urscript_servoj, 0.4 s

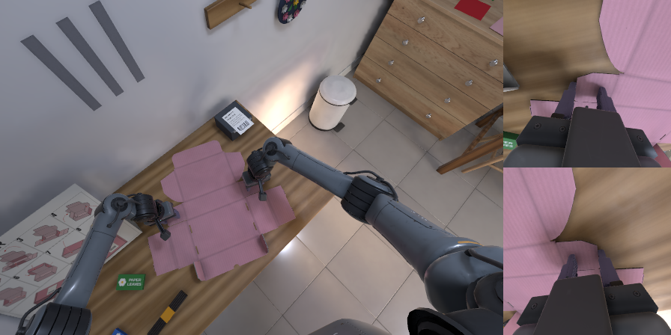R joints 31 16 -49 56 -59 -45 93, 466 -134 16, 0 9 -100, 0 -100 -9, 41. L joints 33 24 -52 58 -60 -37 93, 467 206 16, 0 -10 -100, 0 -100 10, 41. Torso joints 579. Base. Camera 212 -21 926, 34 -14 -93, -38 -93 0
servoj([0.5483, 0.2812, -0.8470, 0.9710, -1.0307, -0.7891, 1.6235]) # right
rq_move(143) # right
servoj([0.5696, 0.4261, -0.9032, 1.0058, -1.0536, -0.6524, 1.6245]) # left
rq_move(143) # left
set_torso([0.579])
set_base([0.000, 0.000, 0.0000])

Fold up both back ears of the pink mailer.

servoj([0.5059, 0.3443, -0.7439, 1.0668, -1.1044, -0.6407, 1.6224]) # right
rq_move(146) # right
servoj([0.5318, 0.4921, -0.8091, 1.0845, -1.1114, -0.4873, 1.6040]) # left
rq_move(147) # left
